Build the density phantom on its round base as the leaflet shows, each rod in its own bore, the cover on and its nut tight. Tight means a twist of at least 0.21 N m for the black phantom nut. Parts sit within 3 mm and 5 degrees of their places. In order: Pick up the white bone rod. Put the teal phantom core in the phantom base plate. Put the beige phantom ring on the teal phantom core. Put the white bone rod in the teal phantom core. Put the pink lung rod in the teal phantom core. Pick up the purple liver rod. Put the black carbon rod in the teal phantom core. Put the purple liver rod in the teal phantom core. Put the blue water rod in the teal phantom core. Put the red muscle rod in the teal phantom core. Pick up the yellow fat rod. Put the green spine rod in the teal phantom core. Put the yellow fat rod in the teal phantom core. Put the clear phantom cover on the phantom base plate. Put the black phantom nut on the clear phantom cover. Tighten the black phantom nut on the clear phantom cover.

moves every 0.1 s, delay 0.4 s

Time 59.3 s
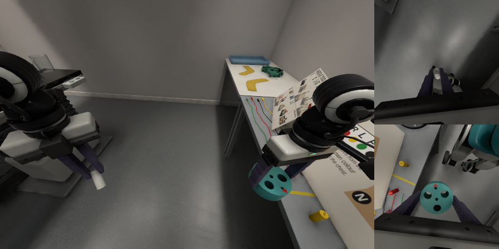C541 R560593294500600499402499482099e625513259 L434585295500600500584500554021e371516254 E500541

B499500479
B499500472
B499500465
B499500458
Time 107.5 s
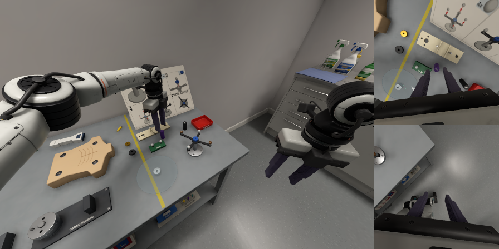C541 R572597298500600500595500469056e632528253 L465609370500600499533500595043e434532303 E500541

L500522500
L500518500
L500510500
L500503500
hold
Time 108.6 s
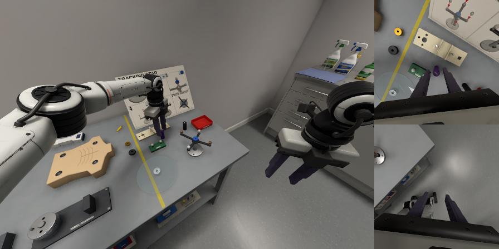C541 R572597298500600500595500469056e632528253 L465618370500600500533500595043e435537303 E500541

hold
hold
hold
hold
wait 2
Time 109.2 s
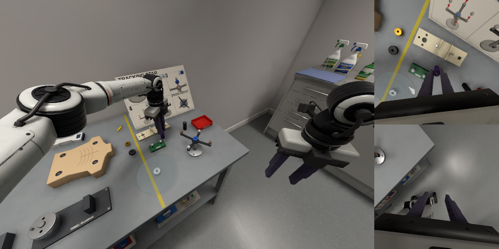C541 R572597298500600500595500469056e632528253 L465618370500600500533500595021e435537303 E500541

R492500510502499500486 L500486500
R482500522503498500500 L500471500
R474500532504497499500 L499457500
R469501538506496499500 L499451498
R466501541507495499500 L494451490500501500500e484467493
R465500541507495499500 L488459478500502500500e469464489
R465499541507495499500 L480473466499503500500e454471483
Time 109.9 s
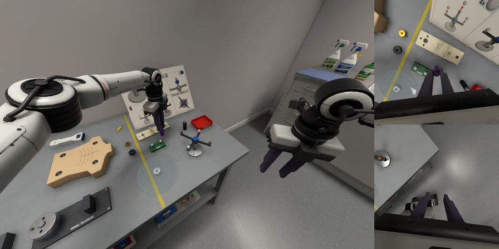C541 R565597307501600504596500471042e627524263 L465607370500600500533500595021e433531302 E500541

R465500541507496500500 L476488456499503500500e447479479
R466500542508496500500 L474496452499504500500
R466500542508495500500e466496525 L474498450498504500500
R466499542507495499500 L473499451498504500500
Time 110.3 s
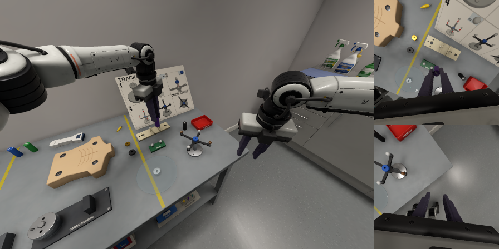C541 R550597324502599513598501478042e614521279 L460590361500600501535499594021e420517298 E500541

R466499542507496499500 L473499451499504500500
R466500542508496500500 L473499451499504500500
R466499542508495500500 L474499451498504500500
R466499542507495499500 L474499451498504500500e466504464
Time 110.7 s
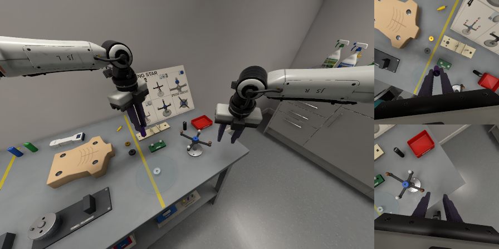C541 R535597342502597522599501485042e598519291 L449588341500600501541499591021e398512285 E500541

R466500542507495499500 L473499452499504500500e468506461
R466500542508495499500 L474499453499504500500
R467499542508496499500 L476500456498504500500
R466499542508496500500 L481500466498503501500
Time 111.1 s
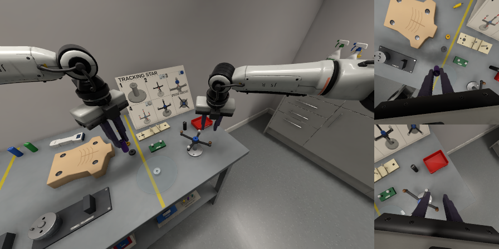C541 R520597360501595531600501491042e581522299 L438587319500600501546499589021e381513270 E500541

R467501542508495500500 L487500477499502501500
R473512535506496499500 L494500488
R480523526505497499500 L498500496499501500500
R490525515
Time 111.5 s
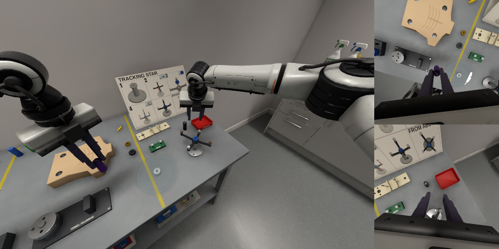C541 R505597378500591540600501498042e562527303 L428587302500600501551499586021e370519254 E500541

R498521507
R501511502 L501500500
hold
R501500501
